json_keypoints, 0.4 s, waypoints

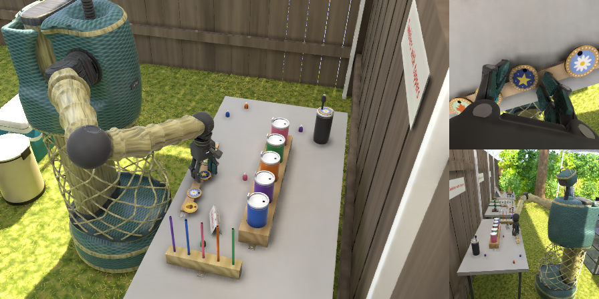R 564 -174 29, 0 0 -100, -54 -84 0, 65. Base. Camera 1065 -1313 1147, -27 73 -63, 94 34 -1
{"arm": {"points": [563.6, -173.3, 148.7, 586.9, -137.6, 28.7, 540.7, -209.4, 28.8]}, "base": [0.0, 0.0, 0.000]}

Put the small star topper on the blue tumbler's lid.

{"arm": {"points": [563.5, -173.4, 148.7, 581.8, -145.6, 28.8, 545.8, -201.4, 28.7]}}
